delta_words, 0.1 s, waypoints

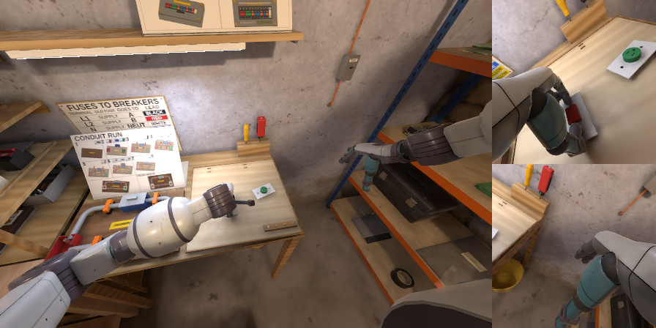R 416 467 422, 0 100 0, -14 0 99, 119, tips 21 -14 152, 30 130 154, 6 130 155. L -76 650 391, 0 100 0, 15 0 -99, 25, tips 24 -26 133, 25 -90 135, 9 -54 93. Base. Head -8 45. Camera 1528, 0 71 71, 100 0 0

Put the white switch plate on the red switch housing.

R right 1 up 1 L down 1 tipaway 0 close 14t500490500i501510500m500500500 B500500500
